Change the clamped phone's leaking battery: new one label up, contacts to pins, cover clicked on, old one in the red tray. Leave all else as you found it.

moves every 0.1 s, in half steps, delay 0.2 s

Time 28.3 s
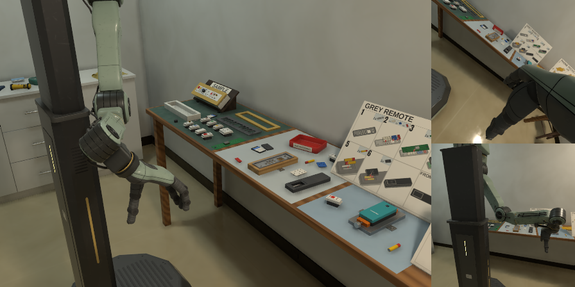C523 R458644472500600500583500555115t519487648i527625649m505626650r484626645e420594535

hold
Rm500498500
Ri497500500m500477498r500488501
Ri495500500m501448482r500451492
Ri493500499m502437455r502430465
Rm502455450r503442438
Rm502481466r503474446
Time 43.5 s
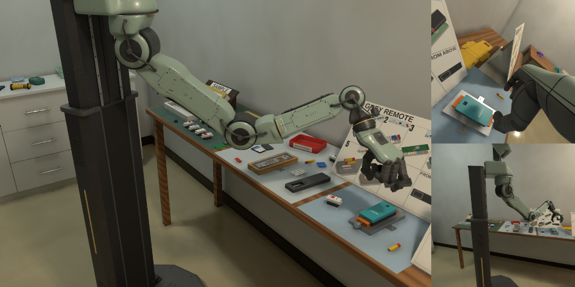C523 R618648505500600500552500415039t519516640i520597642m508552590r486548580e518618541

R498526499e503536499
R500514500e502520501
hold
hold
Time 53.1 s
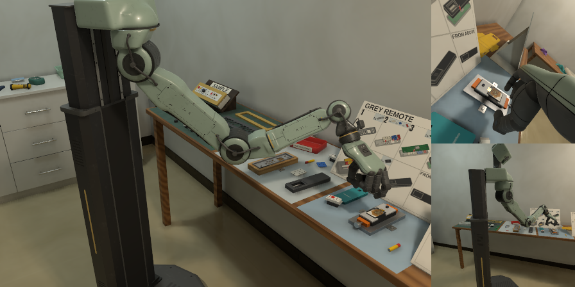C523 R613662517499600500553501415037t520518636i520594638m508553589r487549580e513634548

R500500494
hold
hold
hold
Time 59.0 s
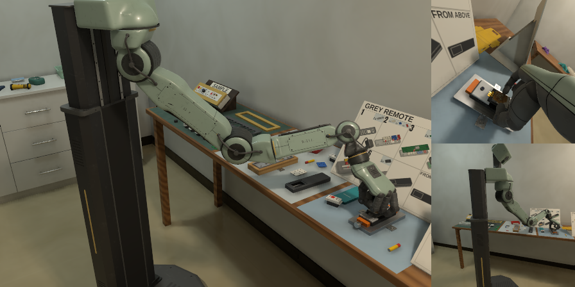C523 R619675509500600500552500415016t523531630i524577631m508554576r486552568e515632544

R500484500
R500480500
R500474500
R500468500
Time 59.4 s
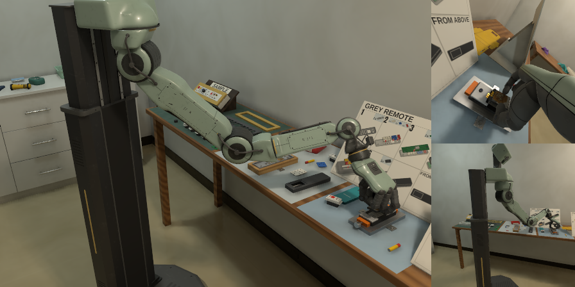C523 R619672509500600500552500415016t523531630i524577631m508554576r486552568e515631543

R499458504
R497444509500498500500
R490438528499494502500
R480442554501490503500
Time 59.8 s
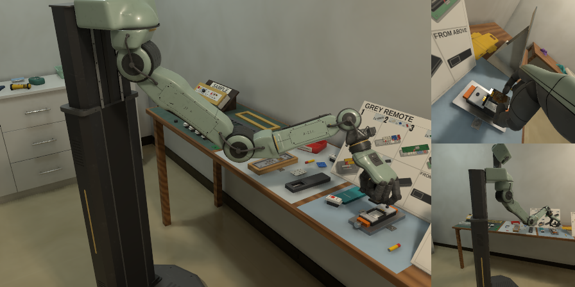C523 R619664510501600500552500415016t523531630i524577631m508554576r486552568e516630543

R472458581502486501500
R465482600500484500500
R461498611499482502500
R459502615499480502500
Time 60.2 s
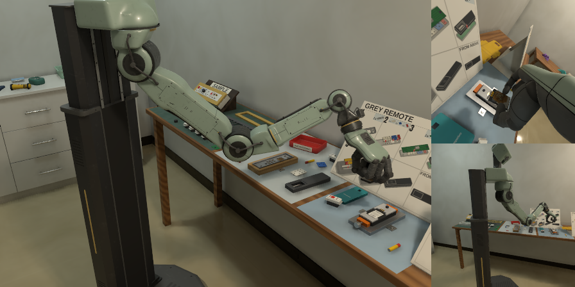C523 R614653523501600500559500420016t523531630i524577631m508554576r486552568e515631548

R459502615501480503500
R459502615501480503500
R463502616502480501500
R465504617502480501500
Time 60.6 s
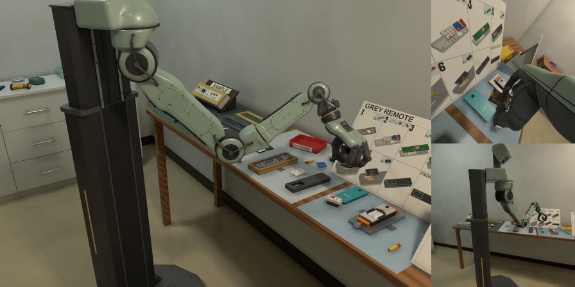C523 R606653548500600500570499429016t523531630i524577631m508554576r486552568e508639558

R469502617502480501500
R471502617501480503500
R477500619499480502500
R481500619500480500500
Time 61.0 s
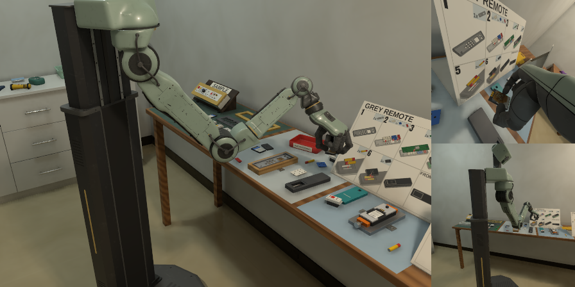C523 R599653574501600500580499440016t523531630i524577631m508554576r486552568e502642568

R484498618502480501500
R484498618502480501500
R488500617502480501500
R496500618502480501500
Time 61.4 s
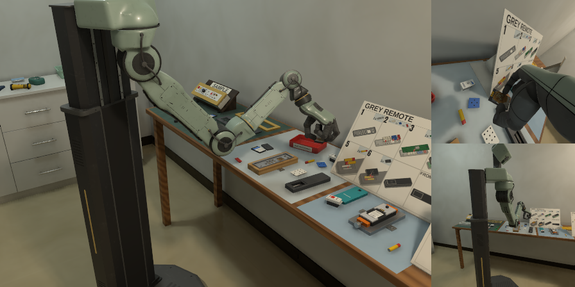C523 R595653600500600499588500453016t523531630i524577631m508554576r486552568e500641579

R503500618502480501500t501516492i502483492r500500499
R507500618503480499500
R511500613503482499500
R513504603501484498500
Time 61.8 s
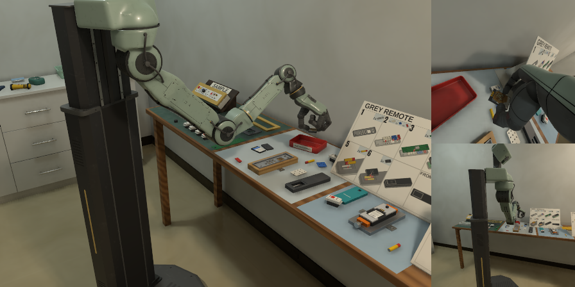C523 R595653626499600499594500467016t523531630i524578631m508554576r486552568e501636590

R514514582501486498500
R512528560503490499500
R508536535503494499500
R505534515
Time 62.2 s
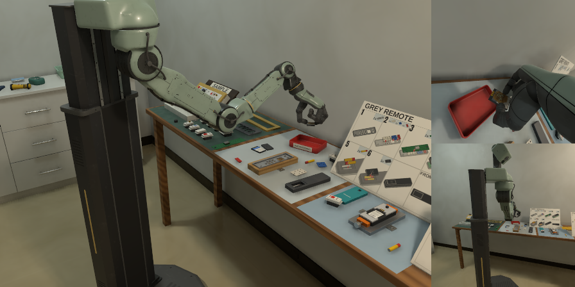C523 R598656647500600499598500478016t523531630i523578631m508554576r486552567e503628600

R503524503
hold
hold
R501500498
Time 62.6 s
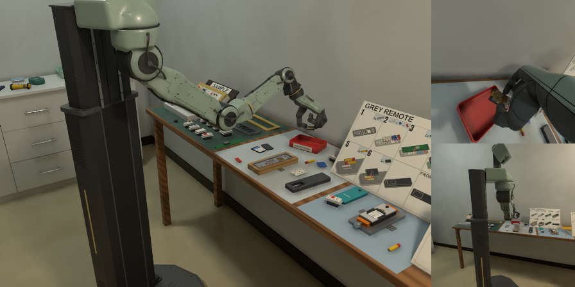C523 R599662651500600500598500480016t523531630i523578631m508554576r486552567e503627602

hold
R499508502500498500500
R499522504
R496538505500498500500
R498546506
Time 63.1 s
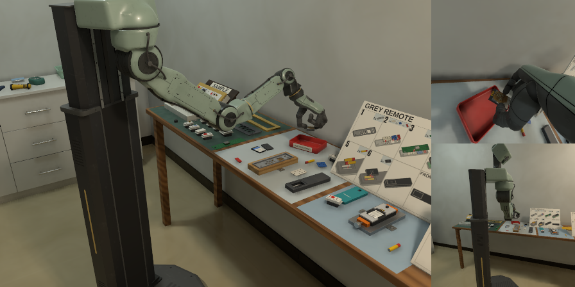C523 R599663651500600500598500480016t523531630i523578631m508554576r486552567e503627601

R498550506
R499548504500498500500
R499544502
R499538502
